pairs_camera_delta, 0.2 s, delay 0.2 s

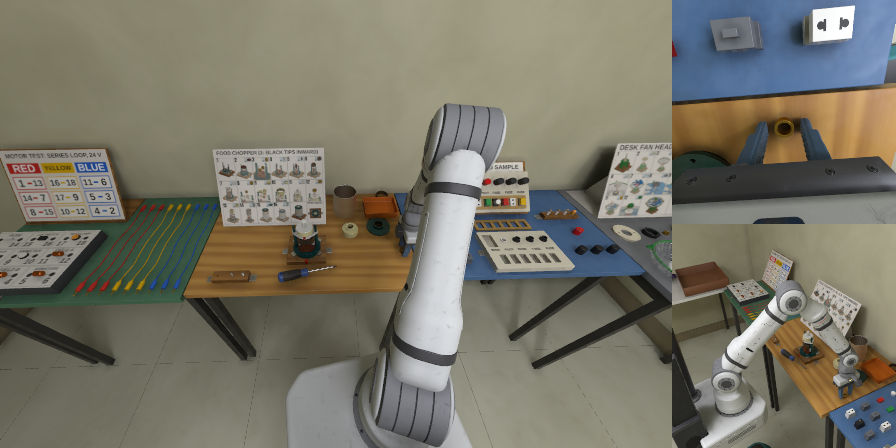R 249 91 889, 0 70 71, 4 71 -70, 40. Base. Camera 710, 0 -71 -71

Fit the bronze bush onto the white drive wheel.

position x=+0 y=+1 z=+1 rotation rx=+0.0 ry=-0.1 rz=+0.0 grip=-40 | base forward=+0 left=+0 turn_left=+0.0
